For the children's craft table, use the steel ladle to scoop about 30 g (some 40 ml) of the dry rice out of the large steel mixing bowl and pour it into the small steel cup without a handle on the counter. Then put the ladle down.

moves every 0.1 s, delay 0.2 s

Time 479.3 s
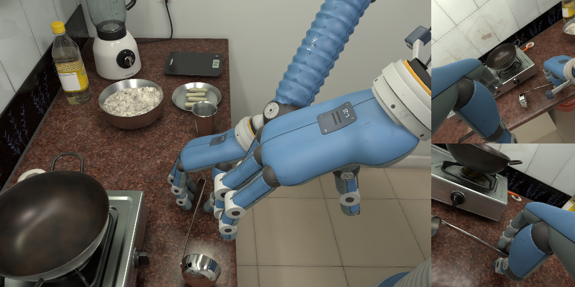C544 R493682389486598489403489521030t526546697i537601699m508602699r478603693e598546445 L532611334500600500600500499153t527517696i537333698m507332700r478331694e647473311

hold
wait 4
R502496500
R502492500t500499500
R502483500
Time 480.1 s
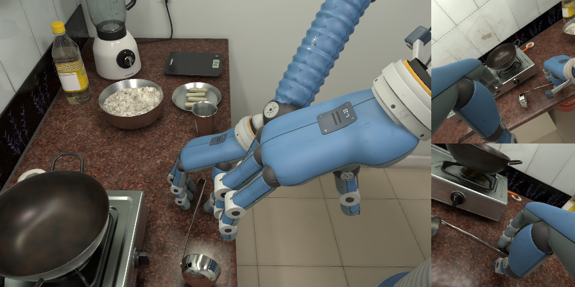C544 R493682389486598489403489521031t526546698i537603700m507603699r478605693e598546445 L532612334500600500600500499153t527517696i537333698m507332700r478331694e647473311

R502473500
R504462500
R509456502
R517453504
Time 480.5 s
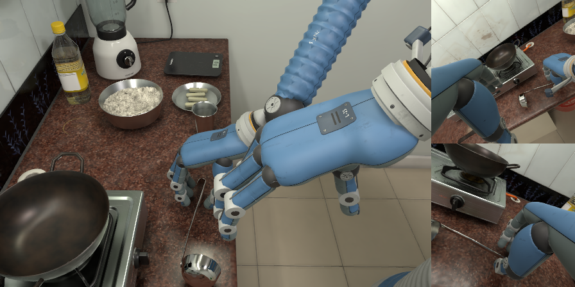C544 R493677389485598489403488521032t526546698i537603700m507603699r478605693e599542446 L532612334500600500600500499153t527517696i537333698m507332700r478331694e647473311

R525453506e513466514
R533455508
R537456510
R539458510
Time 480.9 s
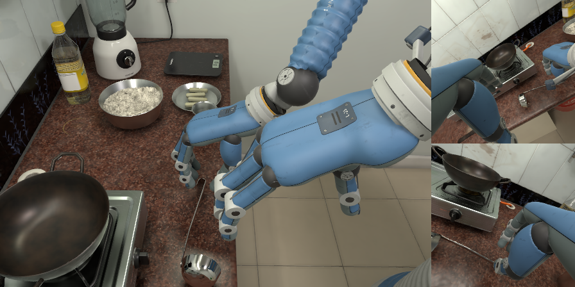C544 R498660390484598489403487521032t526545698i537603700m507603699r478605693e604528451 L532612334500600500600500499153t527517696i537333698m507332700r478331694e647472311

R539460510
R535465509
R529471508
R521479505
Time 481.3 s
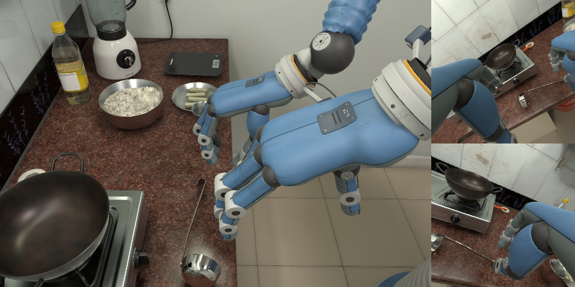C544 R512644394483598488403486521032t526545698i537603700m507603699r478605693e612514460 L532611334500600500600500499153t527517696i537333698m507332700r478331694e647473310

R514487503
R508493502
hold
hold
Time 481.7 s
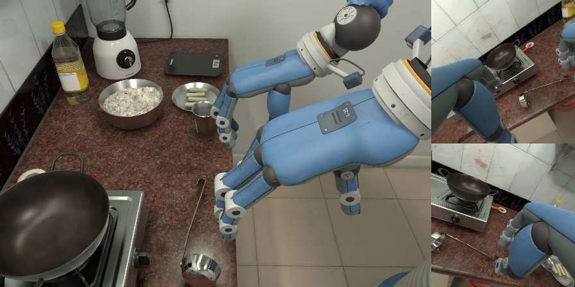C544 R520635396485598488403487521032t526545698i537603700m507603699r478605693e619505465 L532611334500600500600500499153t527517696i537333698m507332700r478331694e647473311

R502499499
hold
hold
hold
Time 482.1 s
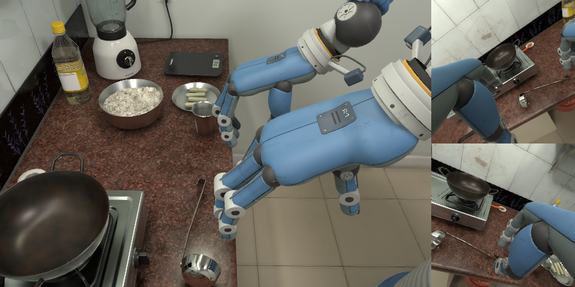C544 R521635396486598489403489521032t526545698i537603700m507603699r478605693e620504465 L532611334500600500600500499153t527517696i537333698m507332700r478331694e647473311

hold
R501498498
hold
hold
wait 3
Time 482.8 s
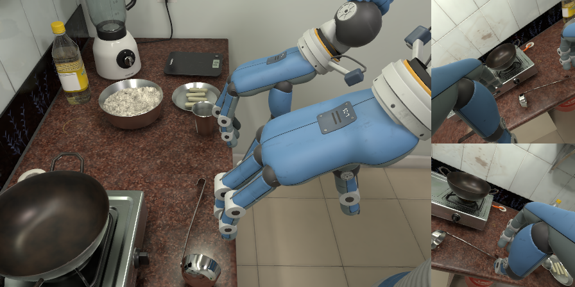C544 R521635396486598489403489521032t526545698i537603700m507603699r478605693e620504464 L532611334500600500600500499153t527517696i537333698m507332700r478331694e647473311

hold
hold
hold
hold
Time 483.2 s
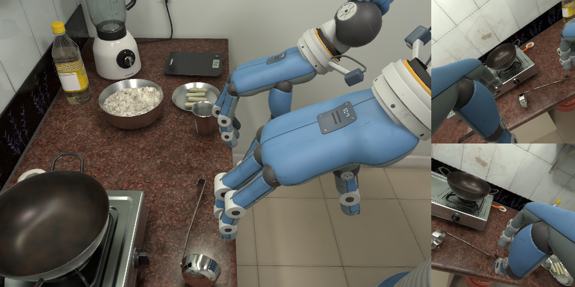C544 R521635396486598489403489521032t526545698i537603700m507603699r478605693e620504464 L532611334500600500600500499153t527517696i537333698m507332700r478331694e647473311

hold
hold
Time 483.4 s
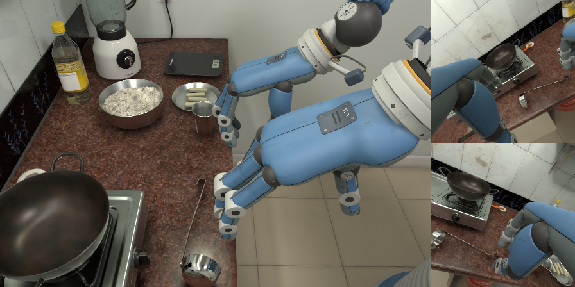C544 R521635396486598489403489521032t526545698i537603700m507603699r478605693e620504464 L532611334500600500600500499153t527517696i537333698m507332700r478331694e647473311

hold
hold
hold
hold
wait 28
done
